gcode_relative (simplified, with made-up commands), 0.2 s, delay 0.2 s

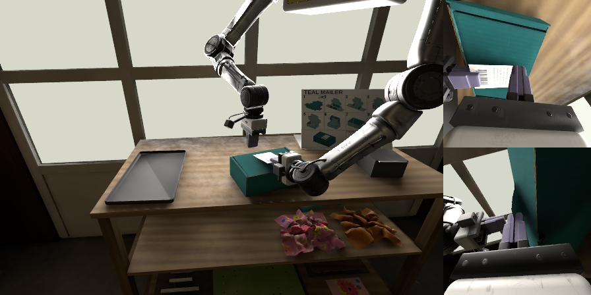R -211 19 105, 34 92 -18, -7 -17 -98, 0. L -230 119 145, 0 0 -100, 34 94 0, 0. Base. Camera -778 -388 480, 56 71 -43, 78 -63 -2

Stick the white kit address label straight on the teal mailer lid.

T1 G91 G1 X0.9 Y-0.4 Z-0.9
T2 G91 G1 X6.1 Y-1.4 Z-22.0
